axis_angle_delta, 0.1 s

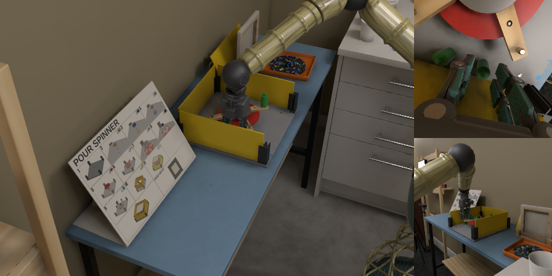R 771 46 60, 0 0 -100, -100 2 0, 38. Base. Camera 331 1327 1173, 30 -71 -64, -92 -38 -1

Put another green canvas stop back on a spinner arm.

position: 0.0 0.0 -1.4; rotation: -0.15 0.13 0.98 0.1
